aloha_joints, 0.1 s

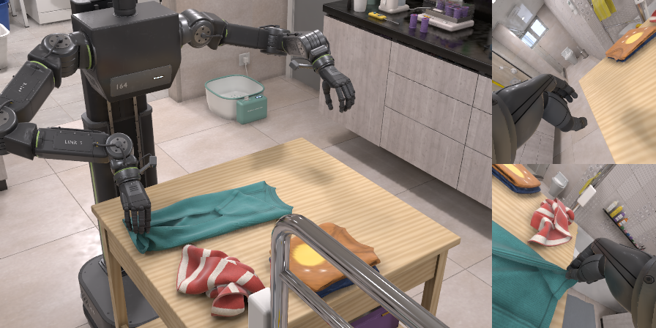R joints 65 53 -85 113 23 -69 81, 555 -206 886, 18 -3 -98, 97 -14 18, 0, tips 11 33 106, 15 44 106, 2 40 106, -11 38 102, -24 40 92. L joints -7 71 19 116 59 -59 21, 500 427 1022, 26 0 -97, -97 0 -26, 40, tips 12 -13 104, 18 -66 105, 3 -66 105, -10 -66 102, -23 -68 92. Torso joints 718. Base. Camera 1723 -670 1776, -73 47 -50, 54 84 -1
[-0.129, 1.238, 0.336, 2.019, 1.037, -1.025, 0.374, 0.49, 0.012, -0.013, 0.104, 0.018, -0.066, 0.105, 0.003, -0.066, 0.105, -0.010, -0.066, 0.102, -0.023, -0.068, 0.092, 1.130, 0.924, -1.476, 1.968, 0.398, -1.205, 1.412, 0.00, 0.011, 0.033, 0.106, 0.015, 0.044, 0.106, 0.002, 0.040, 0.106, -0.011, 0.038, 0.102, -0.024, 0.040, 0.092, 0.718, 0.000, 0.000, 0.000]

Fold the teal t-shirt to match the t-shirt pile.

[-0.128, 1.238, 0.335, 2.020, 1.037, -1.025, 0.374, 0.50, 0.012, -0.013, 0.104, 0.018, -0.066, 0.105, 0.003, -0.066, 0.105, -0.010, -0.066, 0.102, -0.023, -0.068, 0.092, 1.055, 0.955, -1.497, 2.050, 0.218, -1.223, 1.517, 0.00, 0.015, 0.057, 0.096, 0.016, 0.031, 0.101, 0.004, 0.033, 0.102, -0.011, 0.038, 0.102, -0.023, 0.040, 0.092, 0.718, 0.000, 0.000, 0.000]
